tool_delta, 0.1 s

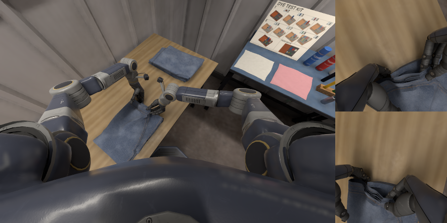R -116 643 305, -84 48 -24, 39 85 36, 3, tips 15 34 126, 21 52 126, 4 53 126, -13 47 122, -27 49 109. L -202 653 359, -24 59 -77, -35 -79 -50, 96, tips 15 12 123, 21 -105 124, 4 -106 126, -13 -107 121, -28 -105 102. Base. Head 0 66. Camera 1538, 0 91 41, 100 0 0

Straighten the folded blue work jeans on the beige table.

R494504495502496500497t501519494i499490496m500494497r500501500l500500500 L502495494500500500500t500500501i500500500m500500500r500500500l500500500 B500500500
